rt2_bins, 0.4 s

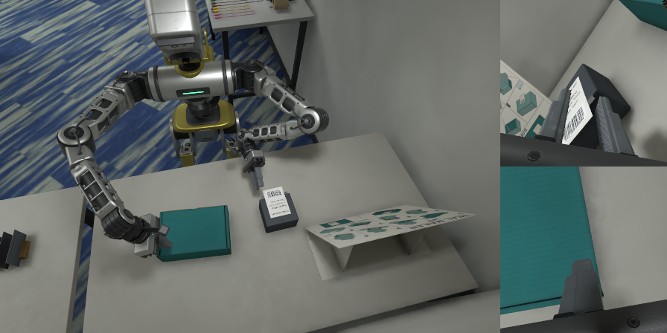R 587 -129 137, 5 35 -94, 100 0 5, 0. L 399 194 101, 97 8 -21, -17 -38 -91, 30. Base. Camera 863 99 979, -53 7 -84, 14 99 0

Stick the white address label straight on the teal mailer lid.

0 128 128 128 128 128 128 255 106 158 119 185 129 119 186 128 128 128
